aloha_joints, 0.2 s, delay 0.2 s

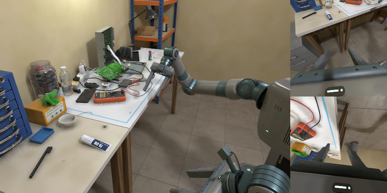R joints 17 66 33 115 -89 99 -16, 508 -519 79, 64 34 -69, -57 81 -13, 74. L joints 65 26 -34 102 -100 86 -5, 671 37 53, 27 -72 -64, -92 -39 5, 80. Torso joints 368. Camera 956 366 586, -37 -80 -48, -91 42 1
[1.128, 0.448, -0.591, 1.784, -1.749, 1.508, -0.095, 0.63, 0.293, 1.149, 0.569, 2.009, -1.547, 1.719, -0.283, 0.58, 0.368]

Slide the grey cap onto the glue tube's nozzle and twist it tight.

[1.161, 0.345, -0.641, 1.719, -1.866, 1.445, -0.053, 0.51, 0.658, 1.245, 0.063, 1.916, -1.571, 1.629, -0.283, 0.39, 0.368]
